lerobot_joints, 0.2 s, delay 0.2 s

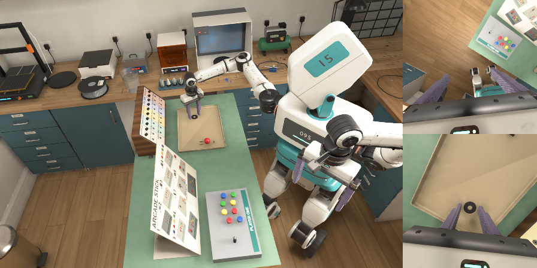R joints 77 122 -91 91 -83 78 -107, 145 -686 841, 0 0 -100, 97 -25 0, 52. L joints 157 23 -128 76 -33 104 -141, 404 176 1224, 0 0 -100, 0 -100 0, 128. Torso joints 304. Base. Camera 924 288 1951, -45 -53 -72, -71 70 -7
{"right_j1.pos": 77.2, "right_j2.pos": 122.1, "right_j3.pos": -91.4, "right_j4.pos": 91.3, "right_j5.pos": -83.5, "right_j6.pos": 77.6, "right_j7.pos": -107.3, "right_grip.pos": 40, "left_j1.pos": 156.9, "left_j2.pos": 23.3, "left_j3.pos": -127.5, "left_j4.pos": 76.3, "left_j5.pos": -33.3, "left_j6.pos": 104.3, "left_j7.pos": -140.6, "left_grip.pos": 100, "t1.pos": 304.4, "forward.pos": 0.0, "left.pos": 0.0, "turn_left.pos": 0.0}

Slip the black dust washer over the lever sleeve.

{"right_j1.pos": 77.2, "right_j2.pos": 121.7, "right_j3.pos": -92.8, "right_j4.pos": 91.0, "right_j5.pos": -83.6, "right_j6.pos": 76.2, "right_j7.pos": -107.3, "right_grip.pos": 9, "left_j1.pos": 156.8, "left_j2.pos": 23.2, "left_j3.pos": -127.5, "left_j4.pos": 76.1, "left_j5.pos": -33.3, "left_j6.pos": 104.4, "left_j7.pos": -140.6, "left_grip.pos": 100, "t1.pos": 304.2, "forward.pos": -0.1, "left.pos": 0.0, "turn_left.pos": 0.0}
